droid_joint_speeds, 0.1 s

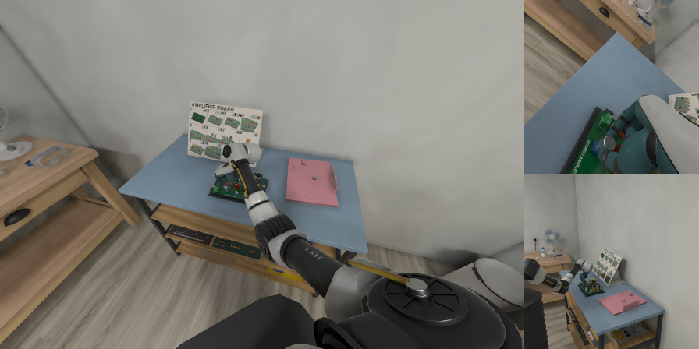R joints 45 -1 68 27 -85 -45, 633 -135 61, 1 2 -100, 65 76 2, 6, tips 15 33 124, 15 62 125, 7 45 62, -10 43 56, -22 42 51. Torso joints 349. Base. Head -26 41. Camera 85 -40 636, 65 -33 -68, -44 -90 1

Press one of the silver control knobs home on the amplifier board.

[0.00, 0.00, -0.03, 0.00, 0.03, -0.02, 1.00, 0.000, 0.000, 0.000, 0.000, 0.000, 0.000, 0.000, 0.000, 0.000, 0.000, 0.000, 0.000, 0.000, 0.000, 0.000, 0.000, 0.000, 0.000, 0.00, 0.00, 0.00]
